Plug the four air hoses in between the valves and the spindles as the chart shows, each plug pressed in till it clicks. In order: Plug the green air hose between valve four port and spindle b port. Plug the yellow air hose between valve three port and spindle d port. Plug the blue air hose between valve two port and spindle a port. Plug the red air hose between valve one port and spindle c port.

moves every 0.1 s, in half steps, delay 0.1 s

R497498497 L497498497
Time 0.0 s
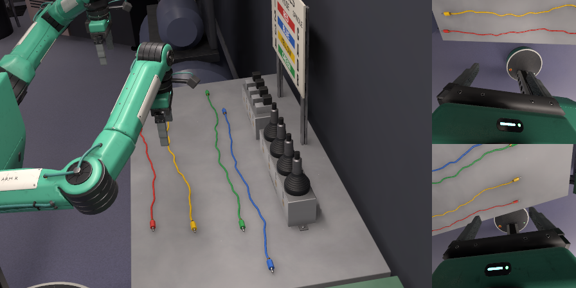C534 R453691543500600500501500400110e420668461 L396675638501600500500500400110e337662697

B500504502
B501515507
B501530514
L498502510 B501543520
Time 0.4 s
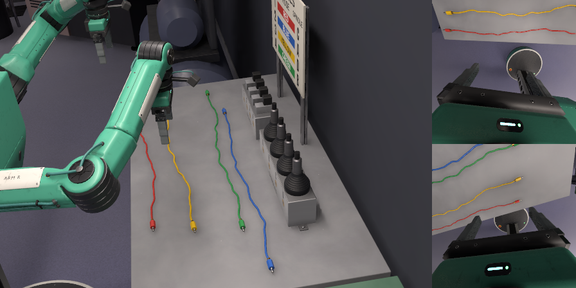C534 R453691547500600501502501400110e421668464 L395674642501600501502501400110e336662700

B501553524
B501558527
R498498499 B501559528
B501555526
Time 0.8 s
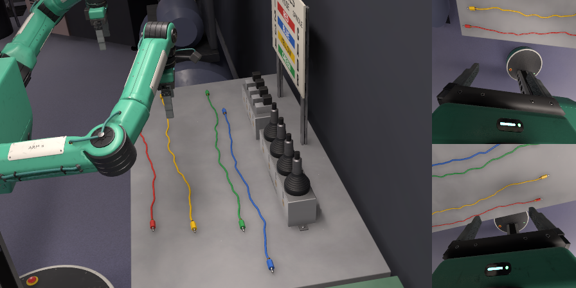C534 R452691582500600500509500400110e425668493 L387675672500600500509500400110e325662722

B501548522
B500537517
B500523511
hold
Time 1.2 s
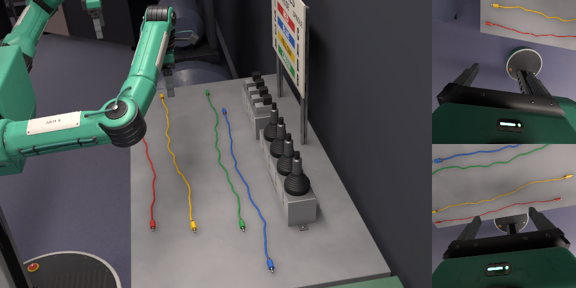C534 R449691609500600500515500401110e428668521 L379675696501600500515500401110e314662743

hold
hold
hold
hold
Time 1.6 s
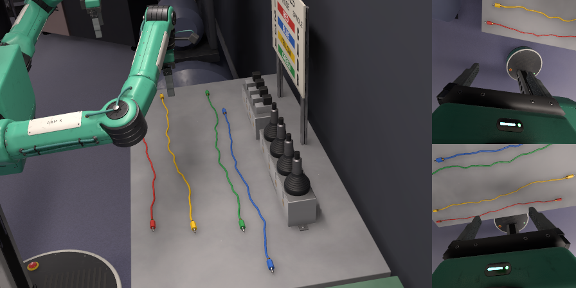C534 R449691608500600501515501401110e428669523 L379675695500600501515501401110e312662746

hold
hold
hold
hold
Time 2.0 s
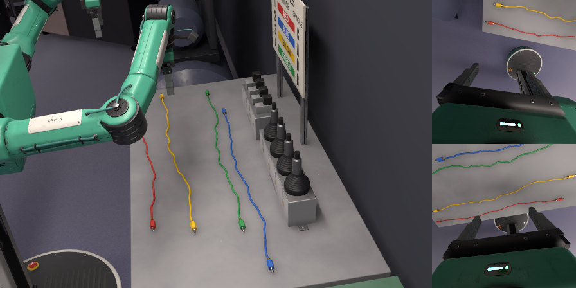C534 R449691610500600500515500401110e428668524 L379675696501600500515500401110e312662746

hold
R504506489501506498460e499490487 L510508502501494498460
R513514473501514496460e498482467 L526520506501486496460
R524524454500522496460e494472448 L545532506501476496460
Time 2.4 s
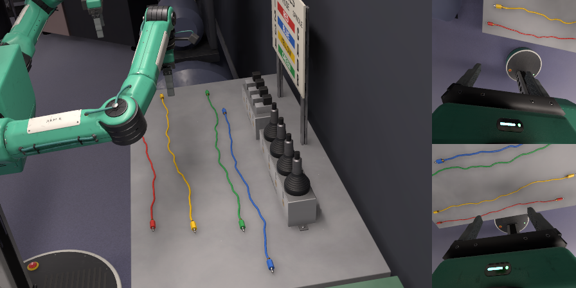C534 R449692608501600500512500401093e428668523 L380676697501600500518500402091e312662746

R531532441500528494460e491464441 L557542507502470494460
R536538434501534492468e488472436 L566550512503466493470
R537540431501536492500 L571554516504464491500
R540542430499536491500 L573554517504462491500
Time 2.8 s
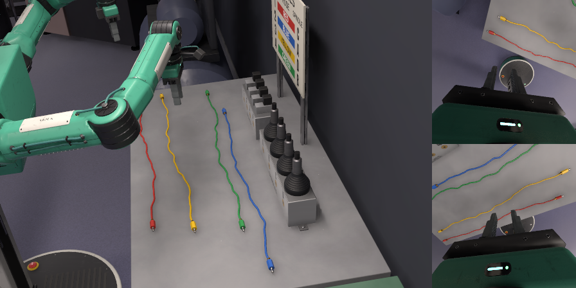C534 R457699596506600500491500400032e426662510 L393686699505600502539500408032e316662746

R541544428498536493500 L573556515505462491500
R541542426498538493500 L575556516505462491500
R539542425497538492500 L573556515505462491500e547486490
R539540427497536492500 L571554516507460492500
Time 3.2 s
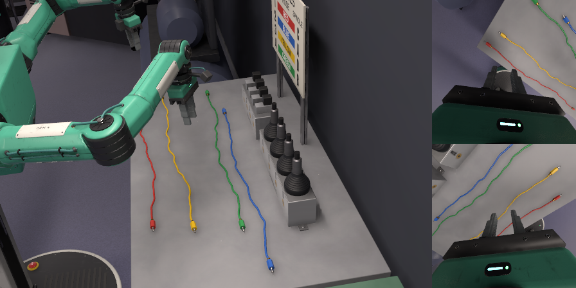C534 R466709581510599496465500406032e425665499 L409698703509599507562500422032e323661745

R540540430497536492500 L571554516507460492500
R541542428495538492500 L573556517507462494500
R539542427495538492500 L573556517507462494500
R539542427494536493500 L573556517508462495500
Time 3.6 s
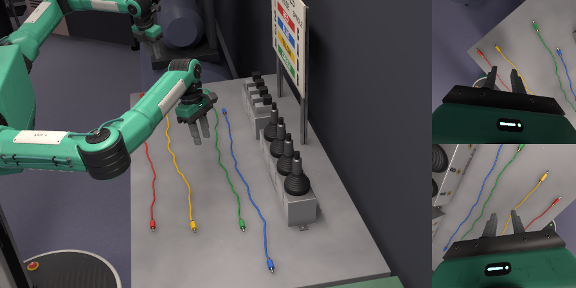C534 R474718566514598489441500419032e423669491 L424710707509599514582501442032e334659742

R539540425494536493500 L571554516508462495500e575496473
R539542427494536493500 L571554516508462495500e576496469
R537542426494536493500 L571554516508462495500e577500465
R537542426493536495500 L573554517510462495500
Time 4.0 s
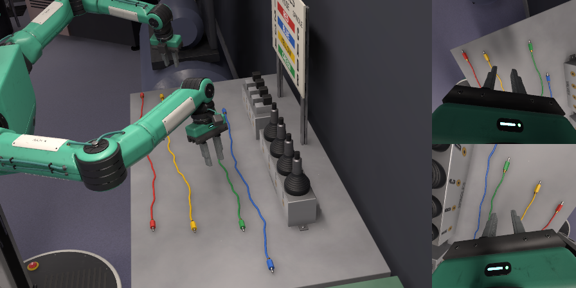C534 R483727551515597482422500437032e421673485 L439722711507597522594501467032e348659737

R537542426493538495500 L570554518510462497500
R539540427493538495500 L571554516510462497500
R536540428493536495500 L569554516510462497500
R533540431493534497500 L564550516510464497500
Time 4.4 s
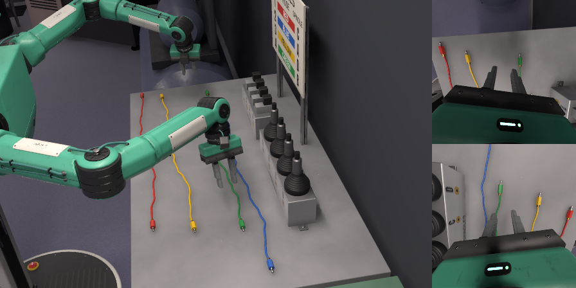C534 R491736536511596473408500461032e420677483 L455733715501596529600501494032e364661729

R531536437493530497500 L559546514507466498500e576528441
R522526453494524498500 L547534512506474500500
R515518467496518499500 L531522508504482500500
R506508483 L514510503
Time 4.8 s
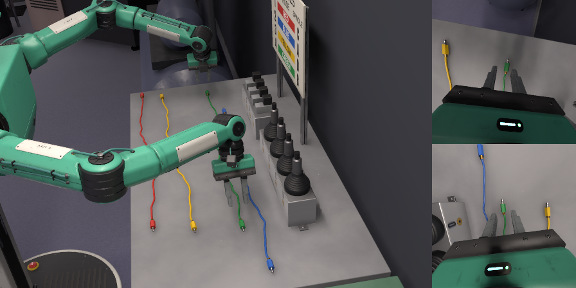C534 R497743524506594467402500480032e420680484 L466743718494594533599501515032e379667718

R500498496498502499500
L498498499501500498500
hold
hold
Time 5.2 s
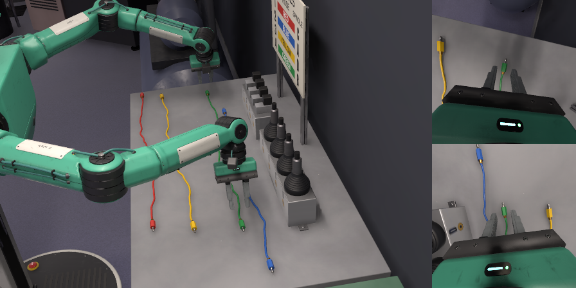C534 R498743523506594466402500482032e421681484 L467743718494594533598500518032e381668716

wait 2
L496496499
R496496499
L496496499
hold
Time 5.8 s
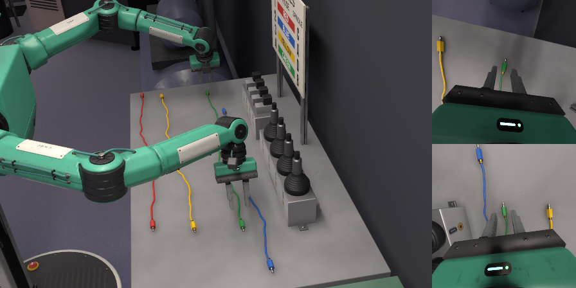C534 R498743523506594466402500482032e421681484 L467743718494594534598500518032e381668717

hold
hold
R498514499 L497512501500502500500
R498530499 L499530504
R500548500 L500548504500504500500
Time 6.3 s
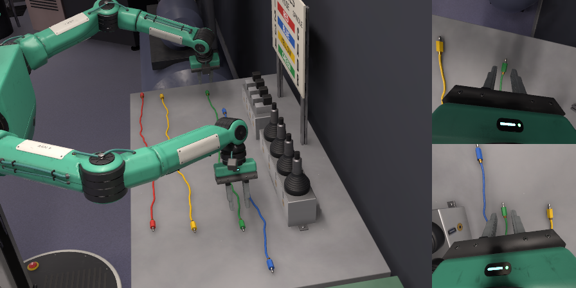C534 R498745523506594466402500482032e421681484 L467745718494594534599500517032e381669717

R502556501501502498500 L502554505500506500500
R500552500 L499550504
R498538499 L499536504502504501500e511518487
R498520499 L497518501
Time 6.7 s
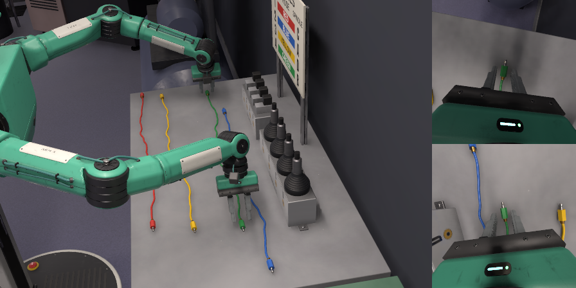C534 R498756523506594466401500483032e421686486 L468756719495594534599501514032e382675716

hold
hold
hold
R497506501 L500502496499500497500
R497512501499500502500 L501506492
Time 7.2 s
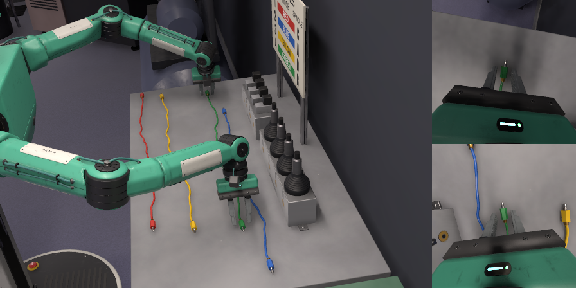C534 R498758523506594466401500483032e421688486 L468758719495594534599501513032e383675715

R496510500
R498502499
hold
hold
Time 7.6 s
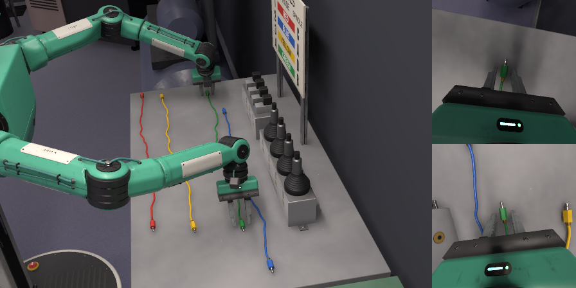C534 R498760523505594466401500483032e421689487 L468758719496594534599500513032e383675715

R498500499 L500502494
hold
L501502492
hold
hold
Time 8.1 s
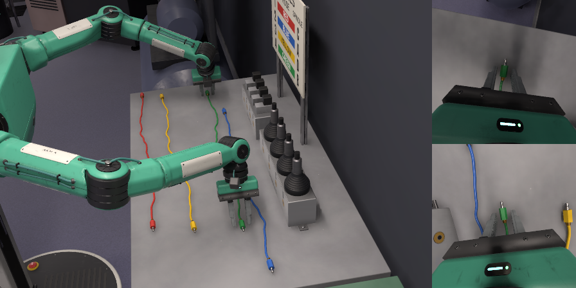C534 R498760523506594466401500483032e421689487 L468758719496594534599499513032e383675715

hold
R498500499500502500468 L498502495497502501469
hold
R498500499500500500500
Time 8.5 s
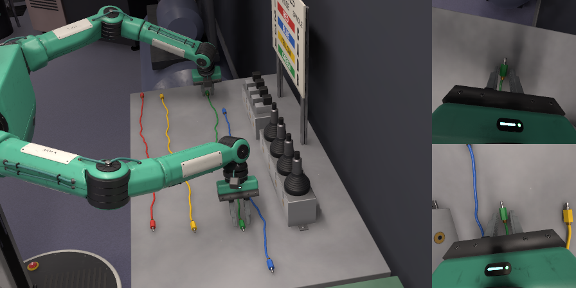C534 R498760523505594466401500484016e421689487 L469758718496594534599500513015e383675715

hold
hold
hold
R498486499 L497486497
R497468501500498500500 L498470493500502500500
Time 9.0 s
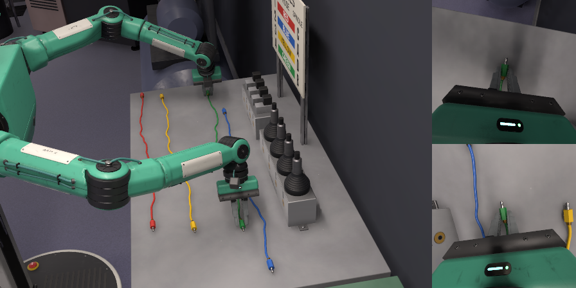C534 R498760523506594466401500484015e421689487 L469758718496594534599500513015e383675715

R500444506500492500500 L503444486500506500500
R499430513500488500500 L505430481500512500500
R501434520500482500500 L510434468500518500500e504470491
R501450524500476500500 L511450459500522500500e509476486
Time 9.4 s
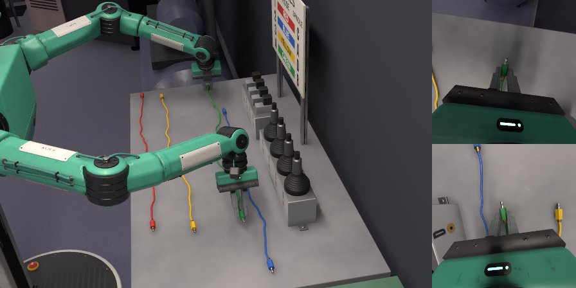C534 R499750525507594466402500479015e421684486 L469749715497594534600500508015e382671716

R504468523500478500500 L511466461500520500500e512484485
R502478516502486501500 L508478473500516500500e509490488
R498488510502492501500 L504488484
R499494504
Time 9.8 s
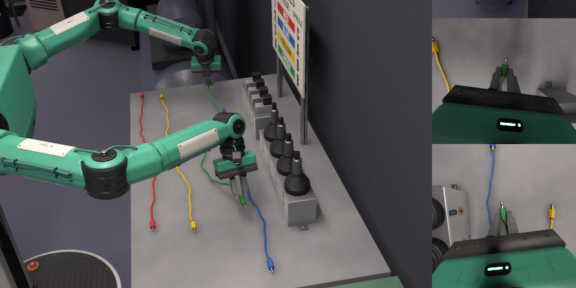C534 R499743529511594468406499465015e422680487 L472741708502594534600500494015e383666714

hold
hold
hold
R498498506500494500500 L502498490500506500500
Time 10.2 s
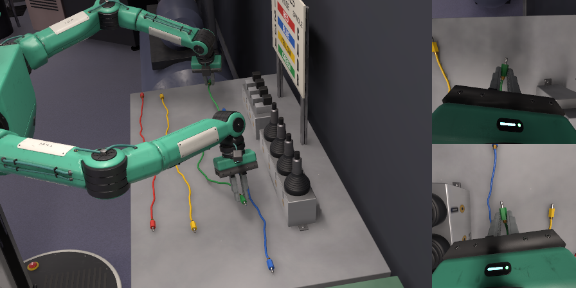C534 R500742530512594468407499464015e422680487 L472741708502594534600500493015e383666714

R499498515500488500500 L505498476500514500500
R501498526501478498500 L511498459500524500500
R504500534501470498500 L516498446498530499500
R504498540500464500500 L520498437498536499500
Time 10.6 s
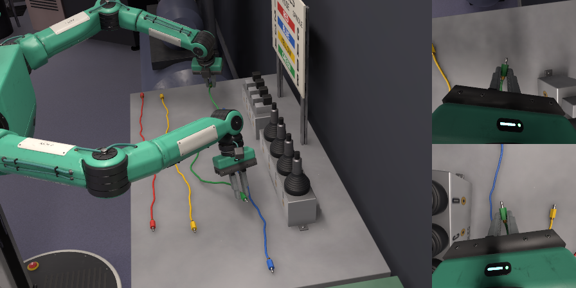C534 R500742534516594470412500453015e422680487 L474741702506594533598500481015e384666713

R503496544500462500500 L520494431500538500500e521498474
R502490546501462498500 L519492428500538500500e521494472
R501488543501462498500 L519486428498538499500
R499484542500460500500 L516484429498540499500
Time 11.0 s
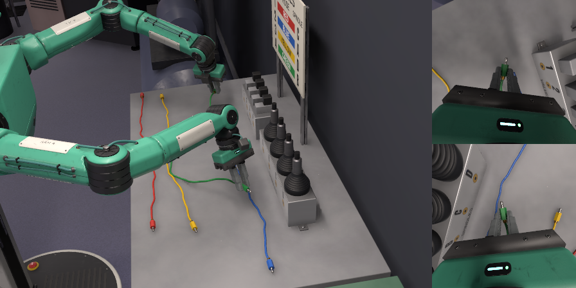C534 R501741543524594475427500431015e423679490 L479740688515594530590500456015e387665709

R498484544500460500500 L514484430500540500500
R497482546500460500500 L515484428501540498500
R497484546500462500500 L515482427499538497500e520492471
R498486544502462501500 L516484429498538499500
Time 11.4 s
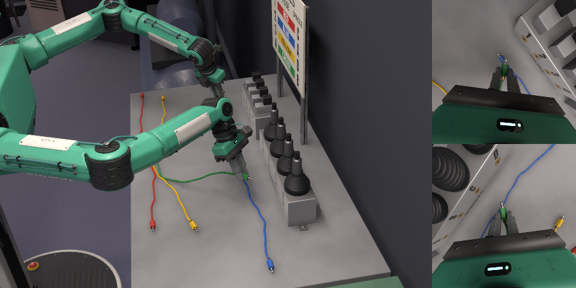C534 R501739552530594482450499413015e423678491 L482737673523594525573500432015e390664705

R500488545502462501500 L516486429500540500500
R502492546501460498500 L518496430500540500500
R504500546501460498500 L521502429498538499500
R506510547500460500500 L525510430498538499500
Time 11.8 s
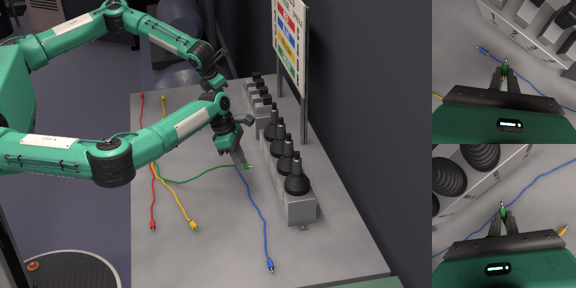C534 R502737562534594492476500403015e424678494 L487735658529594517551500414015e393664700

R508518546500462500500 L527516429500538500500e529520453
R511522545502464501500e509512531 L528522433500536500500e527520452
R510524542503466499500 L525522439501534498500
R509518533501474498500 L520518454499526497500
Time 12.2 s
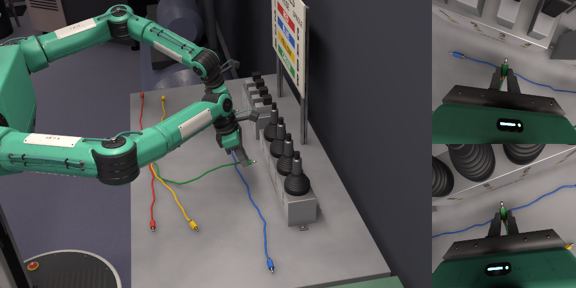C534 R504741571534594501504500400015e426680498 L493740644532594509526500404015e398667692

R504514523500482500500 L512512468498518499500
L504504484498510499500
hold
hold
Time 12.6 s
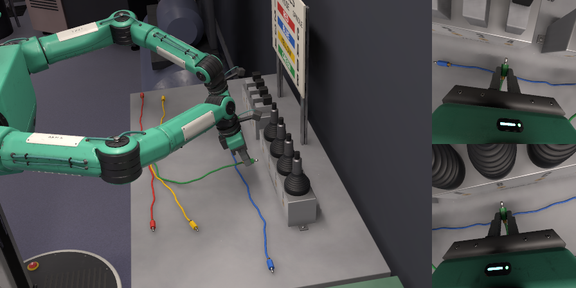C534 R506744576534594505515500401015e426681502 L495742638534594504515499401015e401671688

hold
R503508499500498500500 L502508501
R509518499 L508518501502500501500
R513524499 L513526499
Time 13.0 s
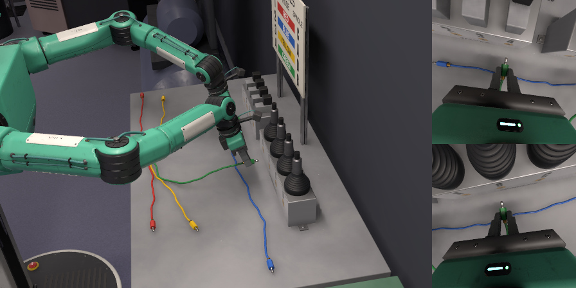C534 R506745575534594505515500401015e426682502 L496743638534594504515499401015e401671688

R517522500 L517524500
R519516501 L518516503
R518508503 L518510503501498498500
R518502503500498500500 L518502503
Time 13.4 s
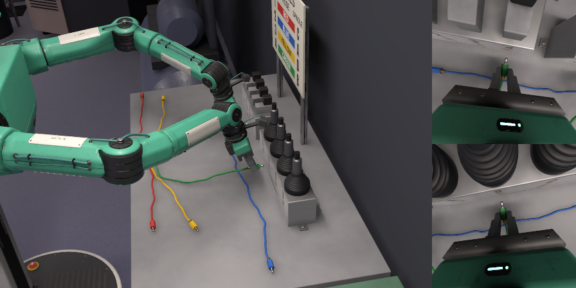C534 R510749575534594505515500401015e427685505 L500748638533594505515500401015e403675684

R518500503 L518498503
R518498503 L518498505
R516498504 L516500504
hold
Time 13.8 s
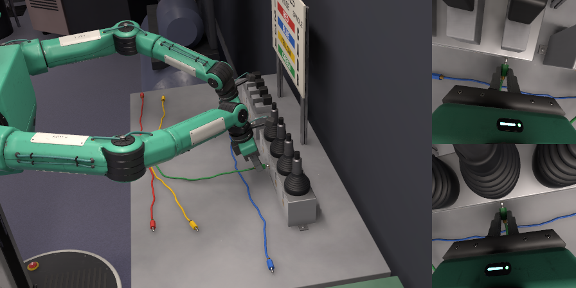C534 R515750576533594506516500401015e427686509 L504749639534594505515500401015e404677680

hold
hold
R510498502501500498500 L510498502
R518498505 L518498503500500500500
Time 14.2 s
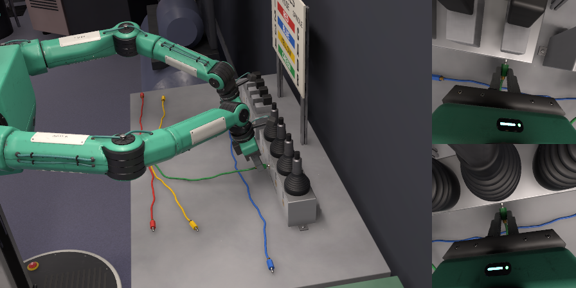C534 R515750576533594505516500401015e428686511 L505749639533594506516500401015e405678679

R522498504 L522498504
R522498504 L522498504
R522498504
L514498503
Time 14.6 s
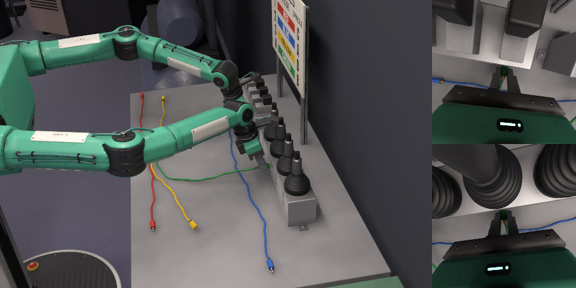C534 R518750576532594505516500401015e428687515 L507748639532595506516501401015e406680674

hold
hold
R507498503 L506498502
R501498503 L500498500e500490506
R497498501 L496498500
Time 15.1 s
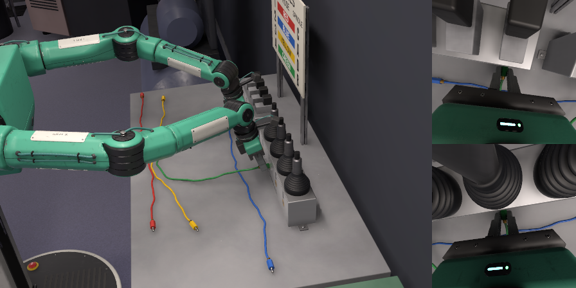C534 R518750576533594505516500401015e428687515 L507748639532595506516501401015e406680674

R496498500 L496498500
R496496500 L496498500
hold
hold
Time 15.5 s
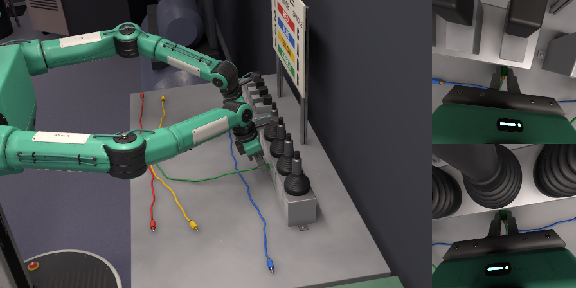C534 R518750576534594505516500401015e428686513 L507748639533594506516500401015e406678676

hold
hold
R493494502
hold
hold
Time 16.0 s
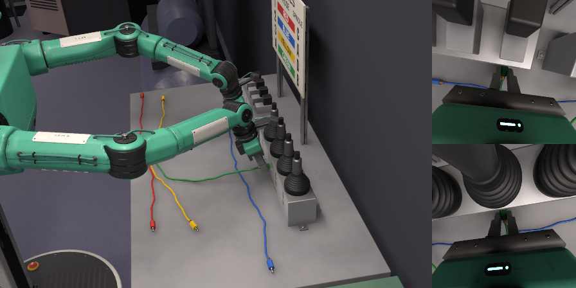C534 R518750576534594505516500401015e428686512 L507749639534594506515500401015e405678677

R491494501500500500517 L494498500500500500517
hold
hold
hold
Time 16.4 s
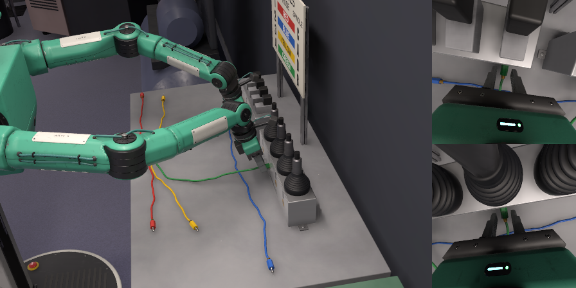C534 R517749576534594505516500401032e428686512 L507749639534594506515500401032e405678677

hold
hold
R497496501 L496494499
R489484500 L490482498
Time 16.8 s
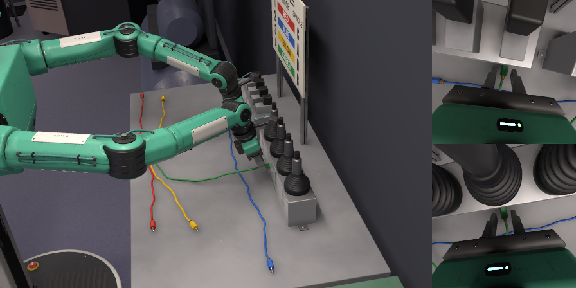C534 R517750576534594505516500401032e428686512 L507749639533594506515500401032e405678677

R480468497 L481466499
R466448489500502500500 L465448502500498500500
R455436483500508500500 L450436507500494500500
R449444472500520500500 L436444527500482500500e473450554
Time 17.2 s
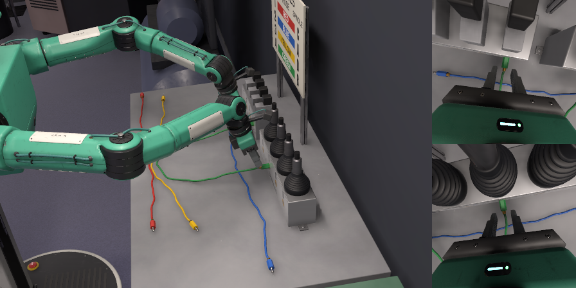C534 R512742575534594505515500401032e427683508 L502741639534594506516500401032e404674681

R448462463500530500500 L426462549500472500500
R451480455500536500500 L424480563499466502500
R455486455498538499500 L428488565499466502500
R459494456499538502500 L433494564500466500500
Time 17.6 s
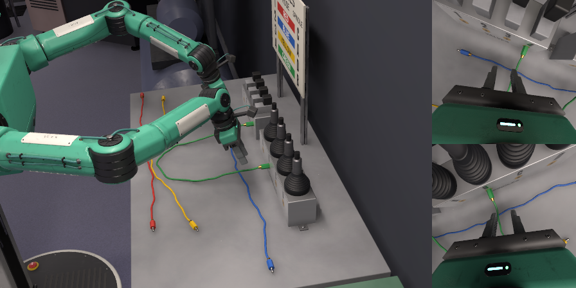C534 R502735567535594498493500400032e425677497 L488734649532594512535500406032e396664695

R459496456499538502500 L433496564502464501500
R460498455500538500500 L434498565501464503500e466488545
R461498455500536500500 L434498565499464502500e464486544
R461498455499536502500 L434498565500466500500e462488543
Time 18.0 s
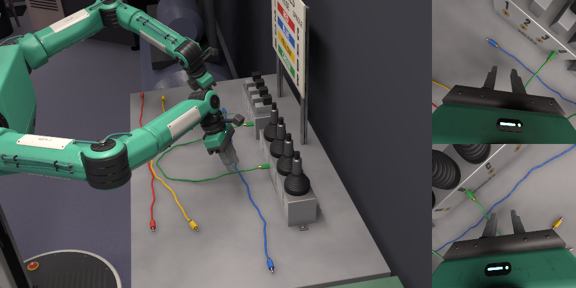C534 R494735558533594489466501406032e423675489 L474734663528594520558500418032e388661707

R461498457499538502500 L434498565500466500500
R461500457500538500500 L433500562502466501500
R461502457498538499500 L435500563502464501500
R460504455498538499500 L435502563499464502500
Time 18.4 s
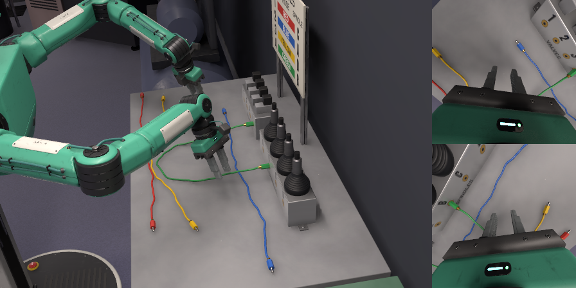C534 R486735549529594481442501418032e420675483 L461734676523594527576500435032e379659717

R461504457500538500500 L435504563499466502500e459498536
R461504457499536502500 L434504560500466500500
R461506457499536502500 L434504560502466501500
R459508456500538500500 L434508560502466501500
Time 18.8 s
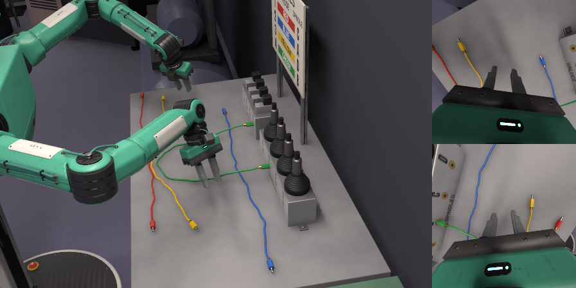C534 R478736540522594473423500437032e417675477 L448735689515594531590500456032e368658725

R458510458500538500500 L434510560502466501500
R460514459500538500500 L434512560500466500500
R460516459500536500500 L434516560500466500500e450512530
R462516460500534500500 L437516557500468500500e454510525
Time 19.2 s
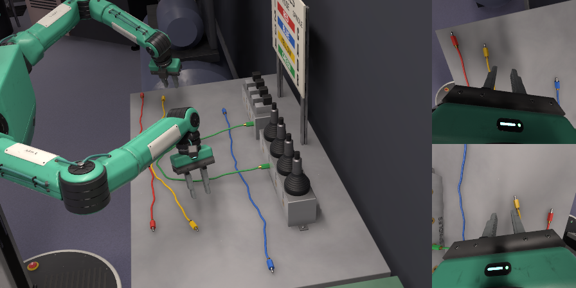C534 R470739532514594469408501460032e414677471 L434738702507594534598500479032e357661733

R465516463499532502500 L444514551502470501500
R472514472499524502500 L457512539501476503500
R481508482500516500500 L470508527500484500500
R491504490500508500500 L484502513500492500500
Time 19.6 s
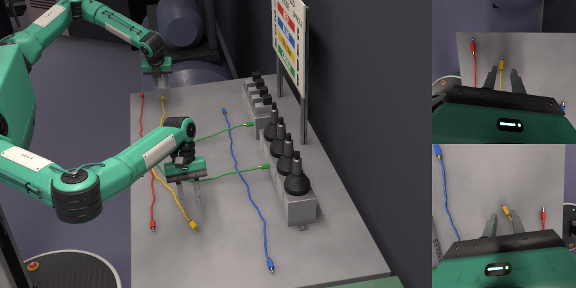C534 R464743525507594466402500479032e410679466 L424741712500594535600500499032e347664739

R495500496500504500500
hold
hold
L498498499
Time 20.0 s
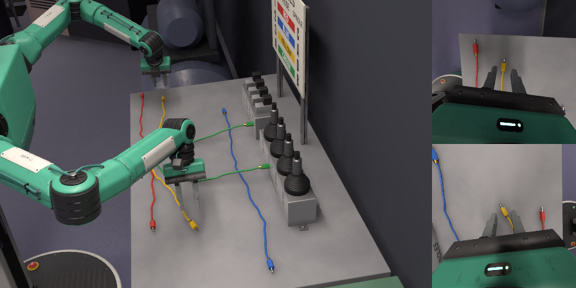C534 R463743525506594466402500482032e410679465 L423741713499594535600500501032e345664739

hold
R501500498
hold
R501500498
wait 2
